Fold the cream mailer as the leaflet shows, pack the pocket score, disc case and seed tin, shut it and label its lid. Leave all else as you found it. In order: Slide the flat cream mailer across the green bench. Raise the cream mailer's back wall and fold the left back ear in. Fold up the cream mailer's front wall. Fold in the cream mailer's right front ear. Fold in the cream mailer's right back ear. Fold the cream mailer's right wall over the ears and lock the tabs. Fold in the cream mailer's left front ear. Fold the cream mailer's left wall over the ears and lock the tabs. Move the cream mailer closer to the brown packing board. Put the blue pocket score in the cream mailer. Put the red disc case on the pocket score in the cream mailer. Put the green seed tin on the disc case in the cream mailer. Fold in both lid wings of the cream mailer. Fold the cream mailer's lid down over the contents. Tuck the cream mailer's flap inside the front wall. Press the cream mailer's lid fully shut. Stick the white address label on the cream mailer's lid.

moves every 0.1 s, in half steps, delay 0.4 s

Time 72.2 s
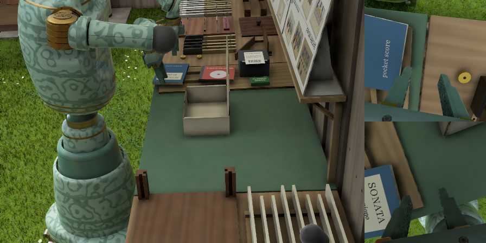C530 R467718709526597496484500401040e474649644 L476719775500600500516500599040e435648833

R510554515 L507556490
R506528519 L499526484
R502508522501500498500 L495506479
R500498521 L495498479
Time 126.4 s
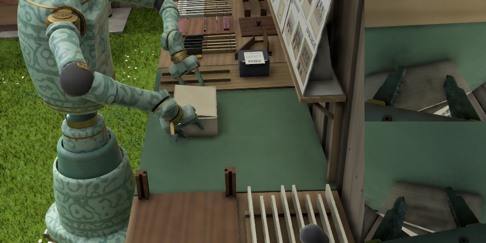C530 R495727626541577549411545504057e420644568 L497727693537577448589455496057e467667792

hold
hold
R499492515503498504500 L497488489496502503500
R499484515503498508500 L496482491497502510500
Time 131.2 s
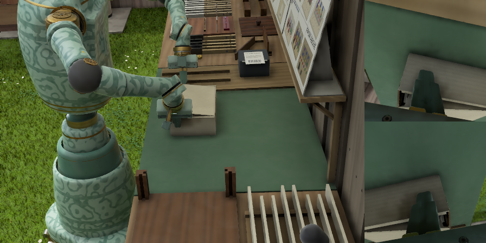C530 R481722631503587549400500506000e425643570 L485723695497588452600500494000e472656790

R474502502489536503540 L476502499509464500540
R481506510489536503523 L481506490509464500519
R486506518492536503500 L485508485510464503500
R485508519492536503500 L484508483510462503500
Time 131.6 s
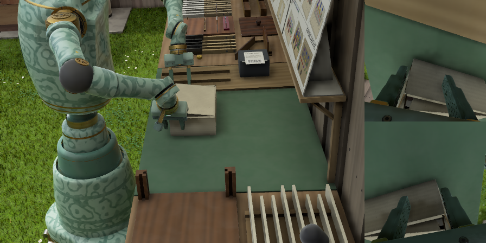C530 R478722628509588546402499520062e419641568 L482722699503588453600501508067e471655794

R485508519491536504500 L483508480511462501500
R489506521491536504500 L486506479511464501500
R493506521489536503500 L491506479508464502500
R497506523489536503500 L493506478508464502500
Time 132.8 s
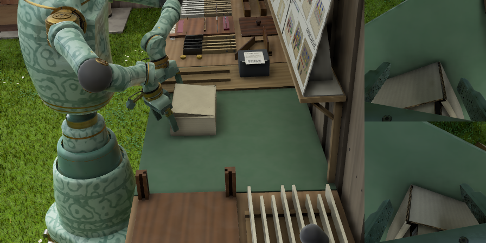C530 R472726640526596511446505584100e431644572 L474727687525596487564494577100e477657764

R498496517504496502500 L495496484496506503500
R499490515505494507500 L494488486496508507500
R501478516505492512500 L496478486496506512500
R503468515506492519500 L499468486496506520500
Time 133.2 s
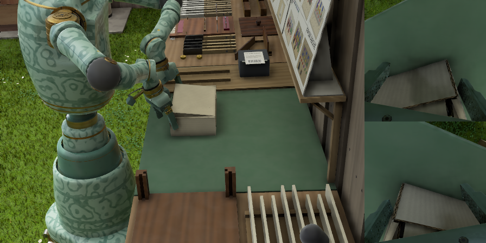C530 R473726643527596508450507586101e436645576 L475727684526596490560492579101e477657759

R503464515507492522500 L500462487494508524500
R502474517508492515500 L499472486494508515500
L496486486
hold
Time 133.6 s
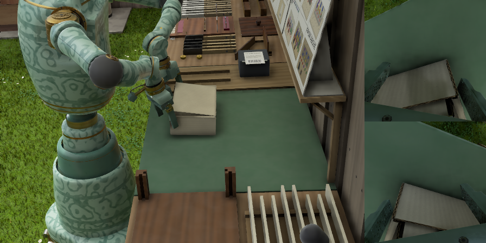C530 R473724643520598507450504587101e438644576 L475725684519598491560495580101e477655758

R497496514
R499494515506492501500 L496492486495508502500
R501484514506492510500 L499482486494508511500
R505472516507492517500 L502468488494508520500
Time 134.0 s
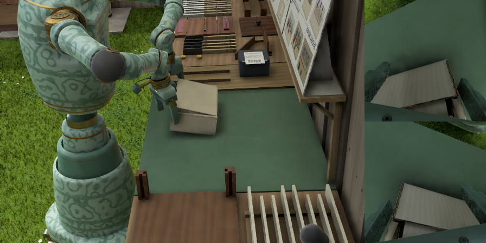C530 R474720643511599508450499587101e440639577 L475721684510599491560501580101e478652760

R511464517508494524500 L507460490495506527500
R514458516509494530500 L510456489495506531500
R517458516510494532500 L513456489495506531500
R518460517508494531500 L515458490495506531500
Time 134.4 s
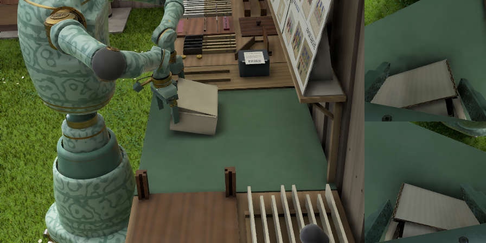C530 R474718643506600508450496587101e440639578 L476719684505600492560504580101e478652760

R521462516508494531500 L516458491496506534500
R523462517510494532500 L516460491494506533500
R524466515511496531500 L519464490493504530500
R522470514511496526500 L519468490494504528500
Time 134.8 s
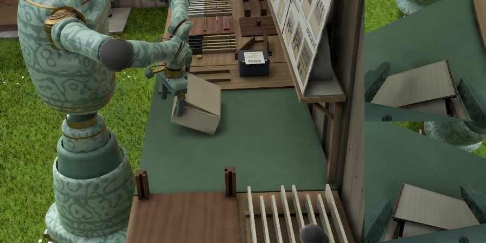C530 R477710644483598510453483587101e446633582 L479711684483598492558516580101e479648760

R519476515508496523500 L517472489494504524500
R518480514509496518500 L513478489494504520500
R515484515510498515500 L508482489494504515500
R510488515511498510500 L504486488493502510500
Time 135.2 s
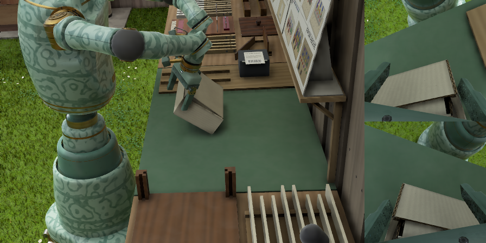C530 R482703644461591511458471586101e453630589 L484704685460591493552529580101e479646756

L499490488493502505500
hold
R499496515
hold
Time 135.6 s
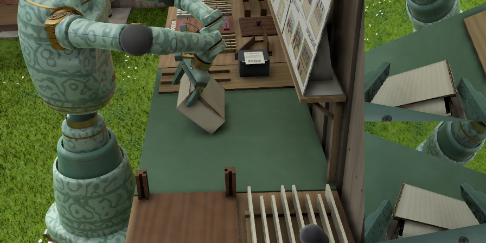C530 R486700644449585512462465586101e459629596 L487701685448585494548535580101e478646750

R496498516 L493496487
R486504518507498490500 L484502492491502491500
R475512521508498481500 L472512494491502482500
R467518523508498472500 L463518497491504475500
R463522523508498468500e463502458 L459522496491504470500
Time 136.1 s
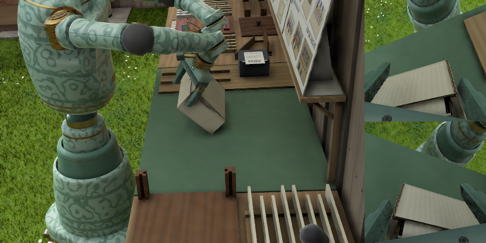C530 R486699644448585512462465585101e460629597 L488700685447585494548535580101e478645749

R463526523506498467500 L459524496489502469500
R465528524506498467500 L461528497489504469500
R467530523508496468500 L465530497492504469500
R470532523508496468500 L466530496492504469500
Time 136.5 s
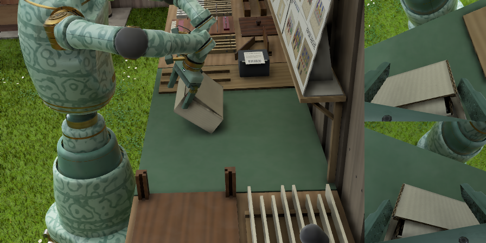C530 R481704646461592510457472586101e456630592 L483704686461592494553528580101e479646756

R472534524506496467500 L467532494490504468500
R472534524506496467500 L471534496489506469500
R476534524507494470500 L475534496491506470500
R479532523506494472500 L477532492492506473500
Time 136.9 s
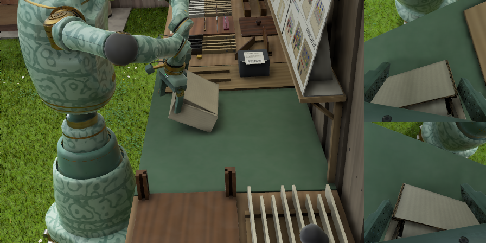C530 R474711648485598509451485586101e449631585 L476712688484599493559515580101e479647763

R483530520506494476500 L481528490492506477500
R486526518507494479500 L483524489492508480500
R489522517507492483500 L487520486493508483500
R492516516505492487500 L490514485493508487500
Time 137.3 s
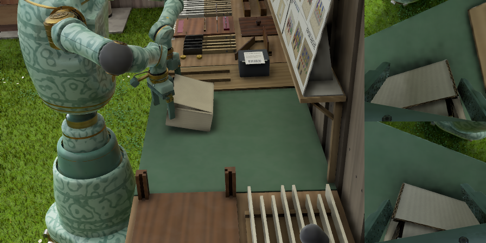C530 R469719649508599507449498586101e445636581 L471720690508599492561502580101e478649765

R493510517505492491500 L491508486493508492500
R496504516506492494500 L493504487494508494500
R494500506 L491500495
R493498496 L491498504
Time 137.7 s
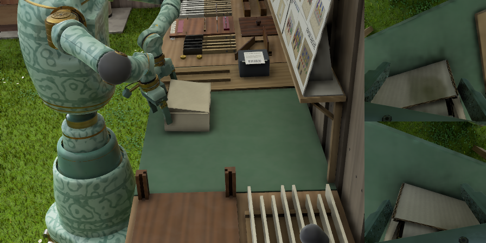C530 R467725650523597507450506586101e444643580 L469726690522597491560494580101e478653763

R492498489 L495496513
R493496483 L494496520
R495496488 L497498514
R498498495
